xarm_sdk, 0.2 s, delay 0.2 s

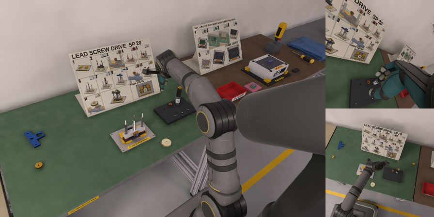R 572 -160 202, 0 -1 -100, 71 -70 1, 35, tips 12 16 105, 20 63 105, 5 63 105. Base. Camera -50 362 788, 57 -49 -66, -59 -80 9
arm.set_servo_cartesian([572.0, -159.8, 201.9, 179.4, 0.3, 45.3])
arm.set_gripper_position(366)
arm.move_thumb(12.2, 15.6, 104.6)
arm.move_index(20.1, 62.7, 105.5)
arm.move_middle(5.1, 63.2, 105.2)
base.move(0.0, 0.0, 0.0)

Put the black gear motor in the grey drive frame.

arm.set_servo_cartesian([600.2, -279.6, 170.1, 179.5, 0.3, 45.3])
arm.set_gripper_position(370)
arm.move_thumb(12.3, 15.2, 104.6)
arm.move_index(20.1, 62.6, 105.4)
arm.move_middle(5.1, 63.4, 105.2)
base.move(0.1, 0.0, 0.0)
